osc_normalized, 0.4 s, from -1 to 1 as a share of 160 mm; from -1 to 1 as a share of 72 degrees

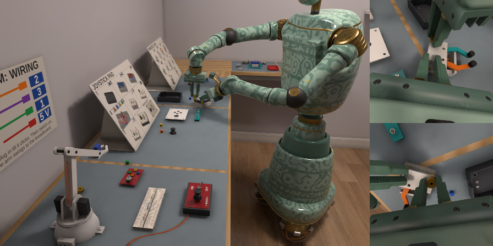R 625 -156 860, 1 -1 -100, 86 -50 2, 20. L 595 -105 856, 43 -73 -53, -86 -50 -1, 12. Base. Camera 1042 1230 1372, -23 -88 -43, -97 26 -1

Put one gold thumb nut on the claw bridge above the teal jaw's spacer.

[-0.001, 0.001, -0.001, 0.009, -0.006, -0.615, 1.00, 0.000, 0.000, 0.000, 0.000, 0.000, 0.000, 0.78, 0.000, 0.000, 0.000]
